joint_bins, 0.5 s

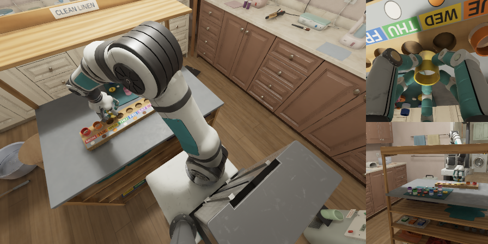R joints -27 21 104 -13 46 11, 578 215 80, 22 -7 -97, 89 41 17, 34, tips 0 -26 146, 25 -8 146, 15 19 146, -14 20 146, -23 -8 146. Torso joints 585. Base. Camera -2 149 676, 43 -30 -85, -58 -82 0

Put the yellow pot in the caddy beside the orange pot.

115 128 128 126 131 149 31 128 128 128 128 128 128 128 128 128 128 128 128 128 128 128 128 128 128 128
